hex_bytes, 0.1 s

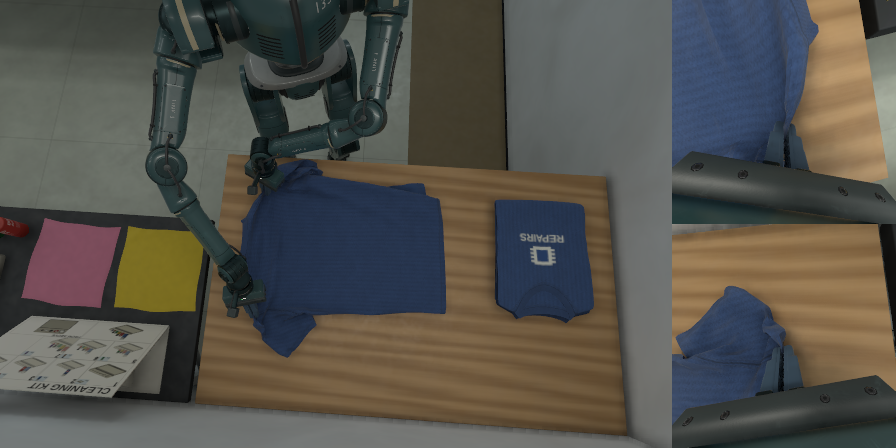R -255 1208 3, 11 84 -54, -98 1 -19, 3. L -232 1212 380, -11 97 -23, -85 2 52, 4. Base. Camera 2018, -1 98 22, 100 1 0

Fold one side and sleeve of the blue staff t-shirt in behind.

7F18078037F980C7EDFFF800800800800800800FFF800800800
